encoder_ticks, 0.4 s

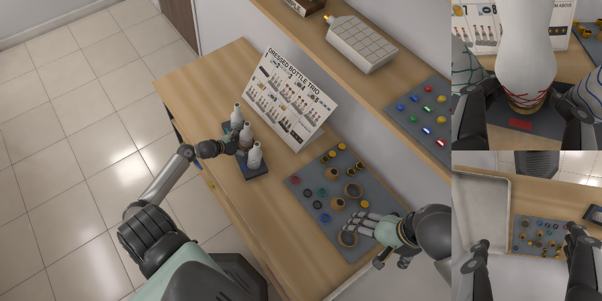R joints 144 31 -123 116 -69 39 79, 458 -159 429, 0 0 -100, 0 100 0, 126, tips 0 -75 145, 23 74 147, 0 74 147, -23 74 147. L joints -10 29 15 98 -40 -24 118, 578 393 75, 79 -18 -58, -27 -96 -6, 64, tips 0 41 145, 23 -35 147, 0 -41 147, -23 -92 138. Torso joints 805. Base. Camera 142 42 1155, 29 32 -90, 70 -71 -3
3682,2396,649,3362,1265,2495,2946,126,0,-75,145,23,74,147,0,74,147,-23,74,147,1935,2373,2217,3164,1598,1780,3387,64,0,41,145,23,-35,147,0,-41,147,-23,-92,138,805,0,0,2048

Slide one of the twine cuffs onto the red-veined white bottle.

3681,2396,648,3361,1265,2495,2945,126,0,-75,145,23,74,147,0,74,147,-23,74,147,1936,2372,2215,3162,1599,1781,3384,49,0,35,145,23,-34,146,0,-33,146,-23,-88,139,805,0,0,2048
